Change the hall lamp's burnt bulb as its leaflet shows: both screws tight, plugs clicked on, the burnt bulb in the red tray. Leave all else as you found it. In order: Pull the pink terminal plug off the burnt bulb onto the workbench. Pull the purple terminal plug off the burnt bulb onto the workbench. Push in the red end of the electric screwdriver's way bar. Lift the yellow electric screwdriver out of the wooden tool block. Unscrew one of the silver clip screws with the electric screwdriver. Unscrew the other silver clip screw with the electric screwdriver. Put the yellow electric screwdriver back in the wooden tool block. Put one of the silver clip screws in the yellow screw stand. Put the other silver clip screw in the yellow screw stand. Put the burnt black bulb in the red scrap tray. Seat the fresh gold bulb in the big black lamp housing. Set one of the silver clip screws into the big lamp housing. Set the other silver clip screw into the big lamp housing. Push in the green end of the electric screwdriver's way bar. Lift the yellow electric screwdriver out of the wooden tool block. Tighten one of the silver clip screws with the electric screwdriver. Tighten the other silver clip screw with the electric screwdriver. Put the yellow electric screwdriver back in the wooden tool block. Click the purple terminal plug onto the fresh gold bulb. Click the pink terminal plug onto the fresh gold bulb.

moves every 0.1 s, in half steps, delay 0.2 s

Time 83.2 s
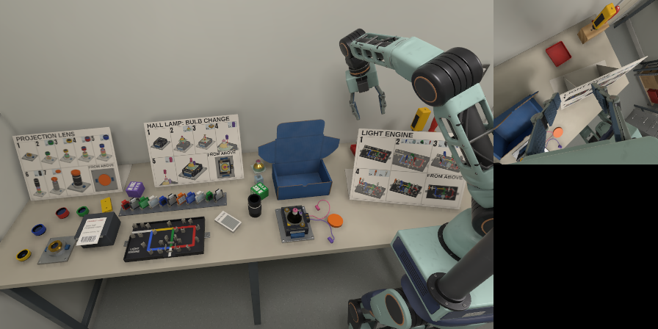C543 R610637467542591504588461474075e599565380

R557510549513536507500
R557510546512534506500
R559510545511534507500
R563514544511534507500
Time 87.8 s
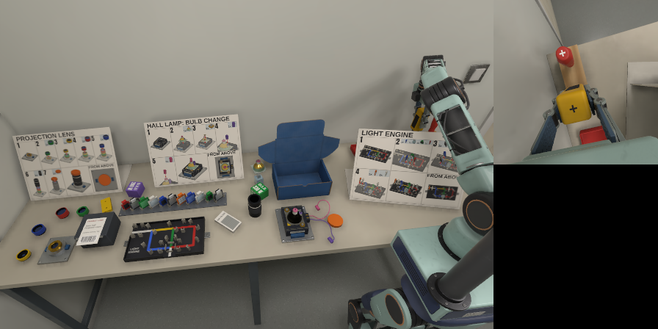C543 R693681511523597502510499400041e643605429

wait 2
R502500499500492500500
R503498500501482502500
R504498499501468504500
R504496499501456504500
R503498500501452502500
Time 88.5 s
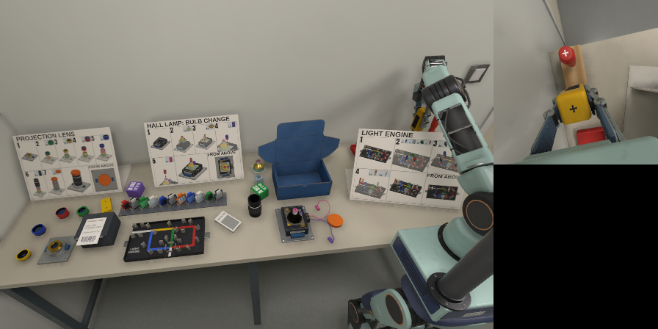C543 R693681511522597504519500402041e642604429

R500498500500454500500
R500498500498464501500
R500500500500476500500
R500500500500488500500
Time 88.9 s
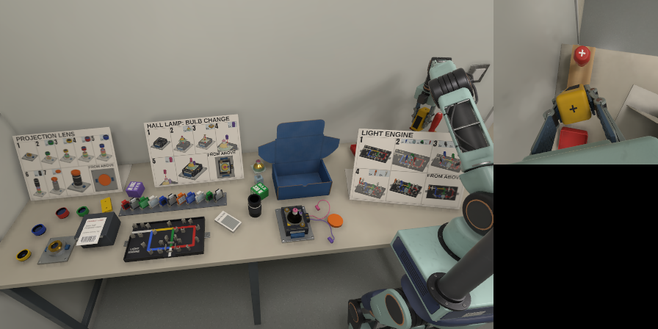C543 R694681511518598511552500414041e643597426

hold
hold
hold
R500500500500500500540
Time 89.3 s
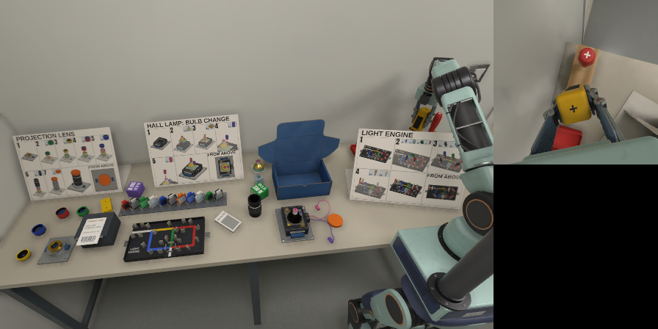C543 R694681511517598512558500419041e644596425

R500500500500500500540
R500500500500500500540
R499500498500500500540
R499500498500500500529
R500500500
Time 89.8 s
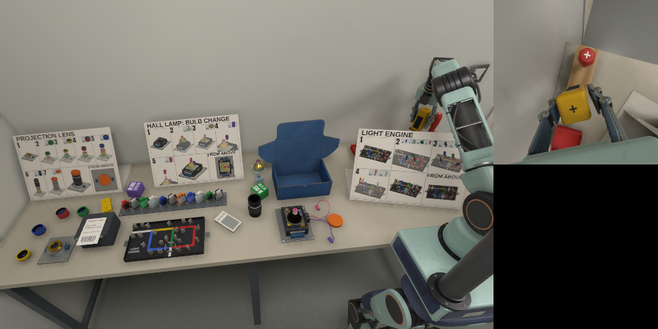C543 R694681511517598512558500419063e644596425

hold
hold
hold
hold
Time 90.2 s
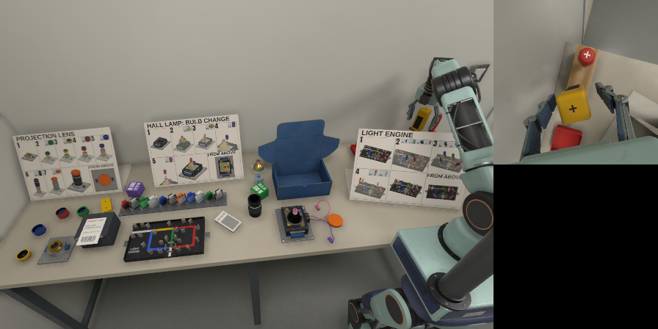C543 R694681511517598512558500419092e644596425

R500502500502508499500
R497506500502516496500
R494512499501524494500
R494516499501530492500
R494516499501534492500
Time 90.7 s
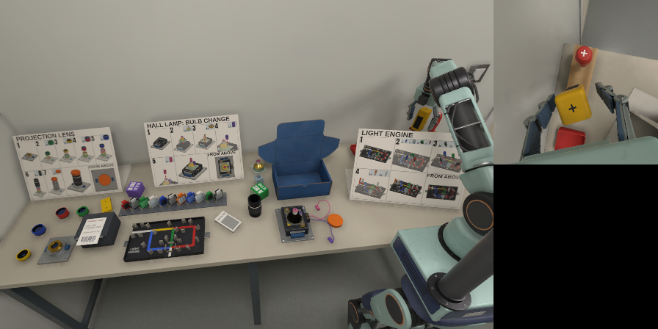C543 R693682510520597512551500414092e642596425

R493518498502534493492
R490524497502526493500
R487530500501516494500
R489528499500508497500
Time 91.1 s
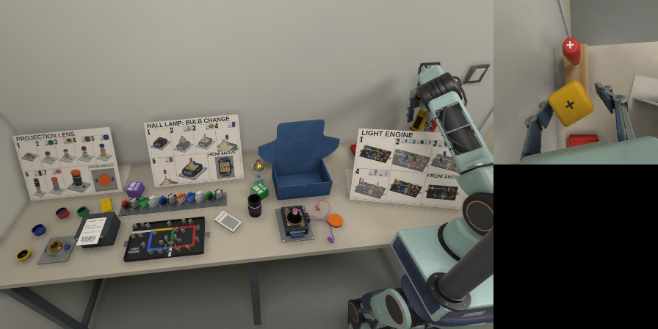C543 R692686510527596508529499404085e637601427

R490522497500502500482
R495512497
hold
R500500497
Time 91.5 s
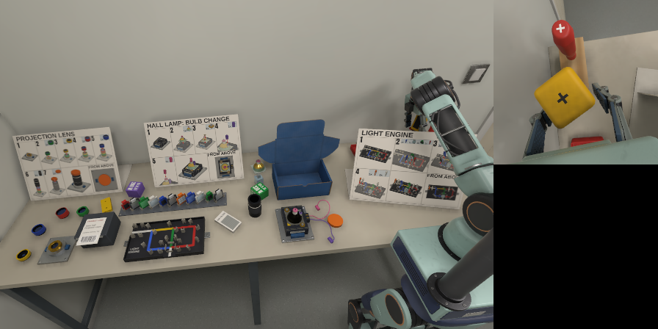C543 R689691510529595506524499403073e634604428

R500500497500500500460
R500500500500500500460
R500500500500500500460e493504501
R500500500500500500490
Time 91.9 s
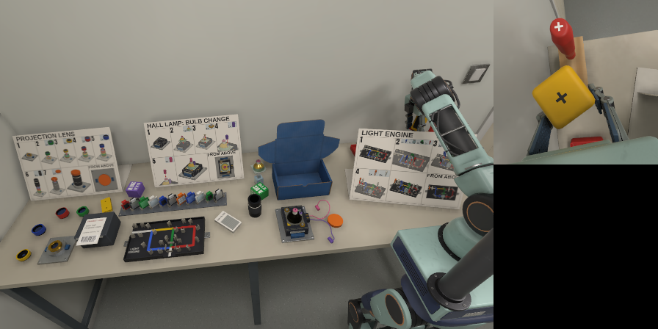C543 R689691510529595507524500403056e633604428

R500500500500500500490
R500500500500500500490
R500500500500500500490
hold
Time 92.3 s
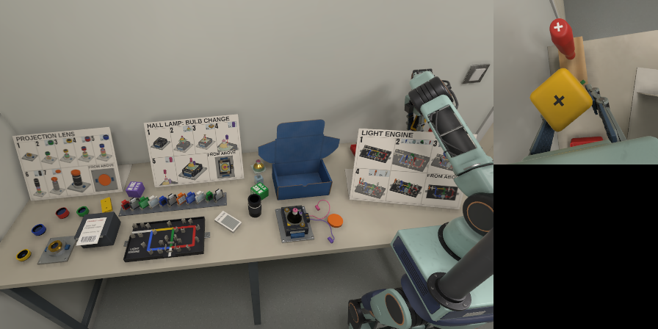C543 R689691509529595507524499403048e633604428

hold
hold
hold
R500500500500500500536
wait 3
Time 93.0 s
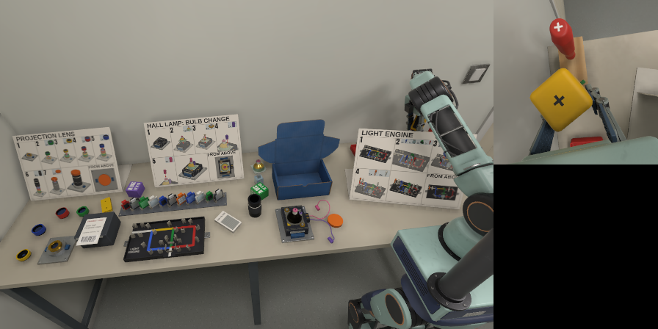C543 R689691509529595507524499403050e633604428

hold
hold
R504494502
R508482504500498500500
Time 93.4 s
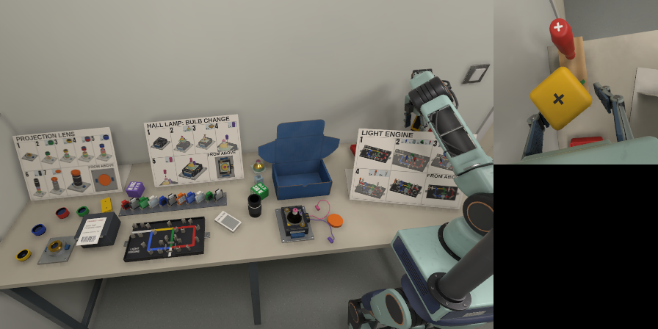C543 R689691509529595507524499403084e633604428

R511472504501492502492
R512468503498484504500
R511474501498478507485
R507482502498472507500
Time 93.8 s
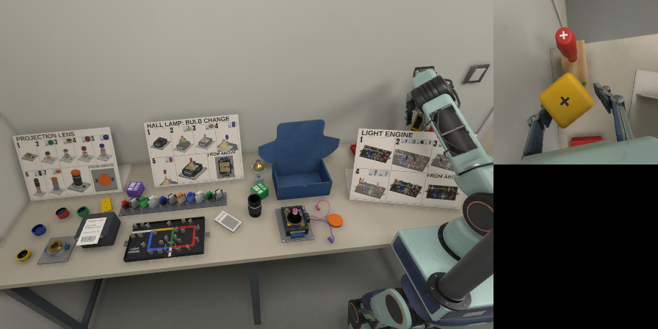C543 R691688510529595508526500404082e634603428

R504486502498470507490
R502488503498470507500
R506490501498474507500
R503492500499480506500
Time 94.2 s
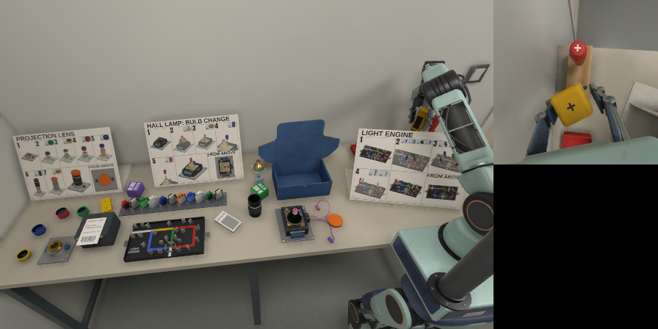C543 R692683510523597510545499411062e639598426

R501494502500488503500
hold
hold
hold
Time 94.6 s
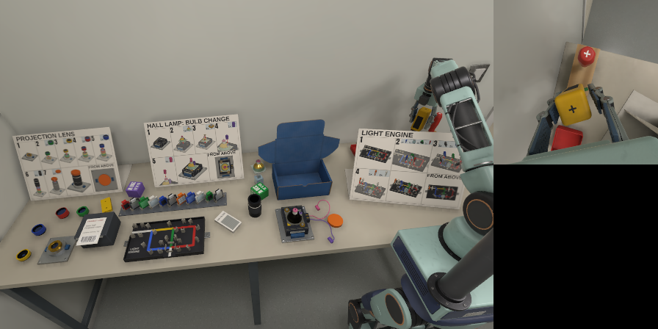C543 R693681511517598512558500419060e643596426

R502500499500500500460
R500500500500500500460
R500500500500500500460
R500500500500500500460
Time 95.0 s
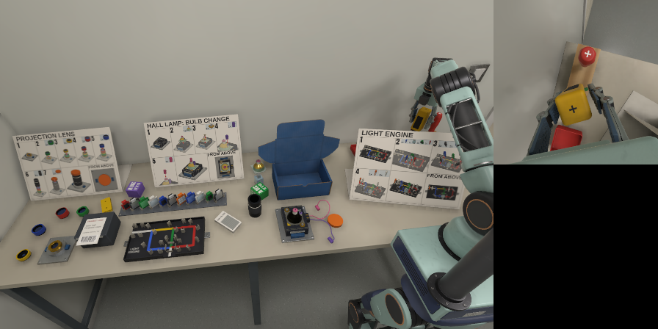C543 R693682511517598512558500419058e643596426

R500500500500500500490
R500500500500500500490
R500500500500500500490
hold
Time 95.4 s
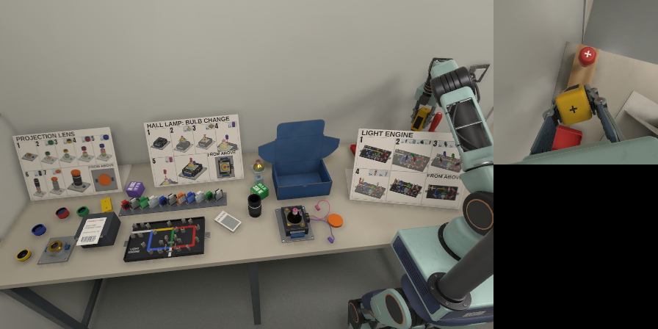C543 R693682511517598512558500419043e643596426

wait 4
Re515492496
Re525486493
R499500498e528484493
R499498498e526486494
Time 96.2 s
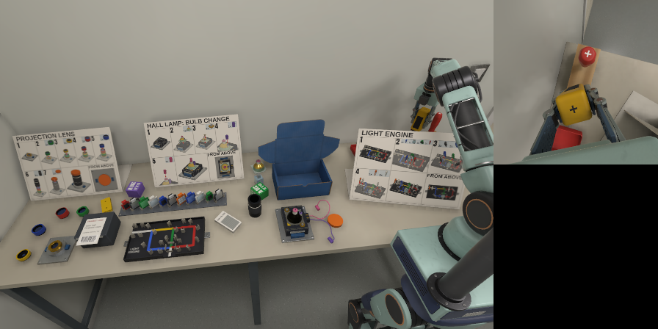C543 R693682511518598512558499419042e644595425

R499492498e520490497
R500484500e513490494
R500462500
R500444500
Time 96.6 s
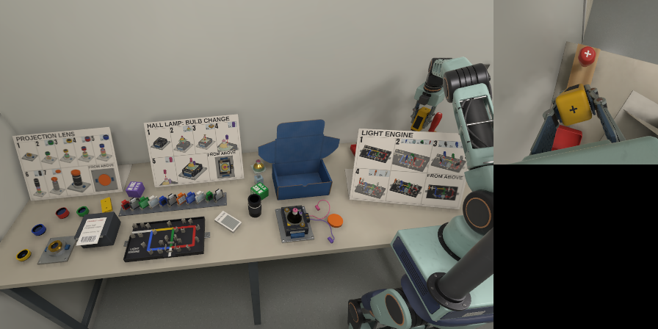C543 R693681511517598512558500419042e649592423

R496422501
R492406499
R478402495500498500500
R464406487
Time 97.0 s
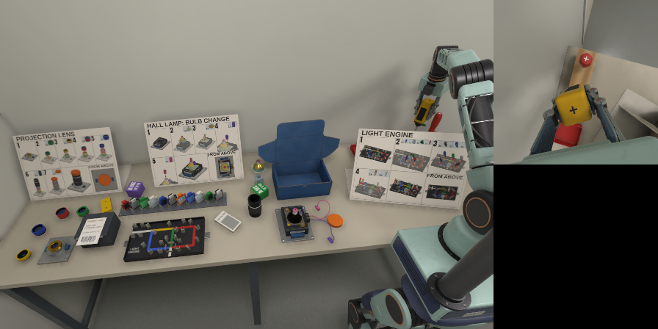C543 R693668511517598512558500419042e650589421

R447410481
R431416478498498501500
R422424475
R417430476498498501500
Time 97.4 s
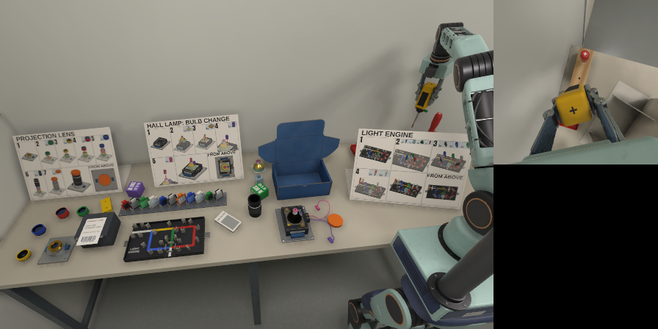C543 R684647507517598513559500419042e646580416

R413432474
R414436472500498500500
R412440470500496500500
R411442469
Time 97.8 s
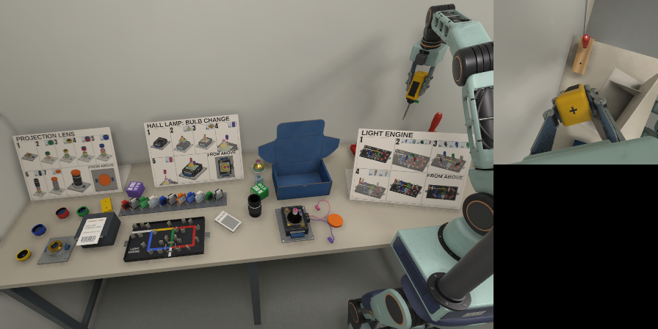C543 R665632501516598512560500420042e638572408

R409442465498496501500
R408446461498496501500
R411452459498496501500
R411454456498496501500
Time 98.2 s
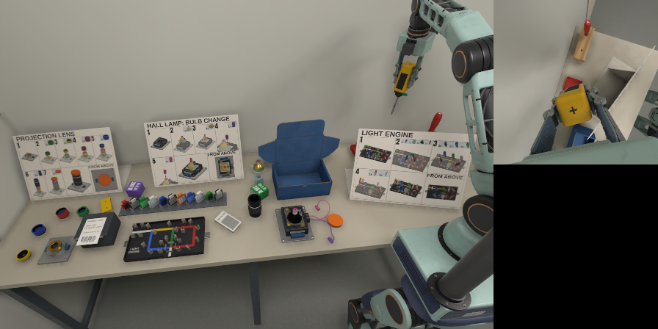C543 R646620494516598513562500422042e631565399

R411458453498496501500
R409460450500494500500
R407466444500494500500
R407470441498494501500
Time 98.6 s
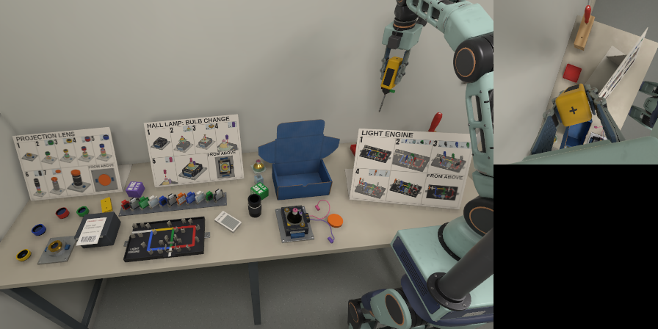C543 R626611484515598513564500424042e625560390

R410474439498494501500
R412480435498494501500e481484454
R415486432498494501500
R417492431498494501500
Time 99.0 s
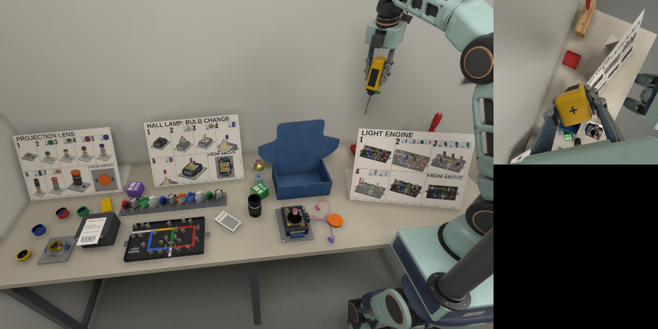C543 R606605470514598514568501427042e621555380

R420500428500494500500
R421506423499492498500
R424514420499492498500
R426522420498490501500
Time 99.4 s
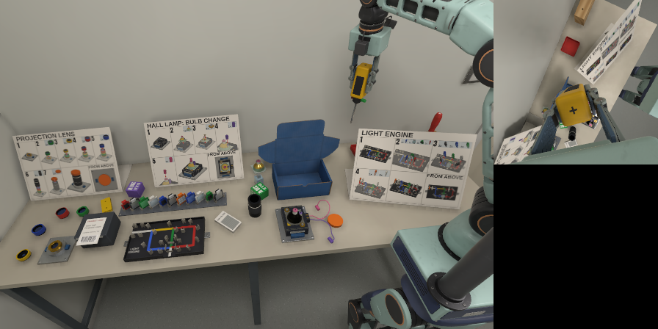C543 R588604454513598515571501430042e619552369

R431530420498490501500
R434536420500492500500
R441542422499492498500
R443548422499490498500e510496487
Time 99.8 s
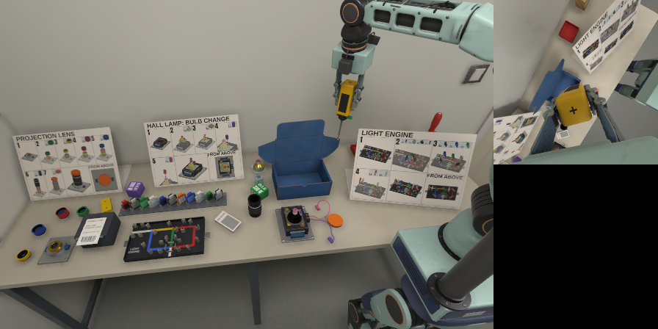C543 R573610437513598516576500435042e621549361

R446554423500490500500e512496493
R450560425500490500500e505498493
R454564426498490501500e498500494
R457568430498490501500e493502498
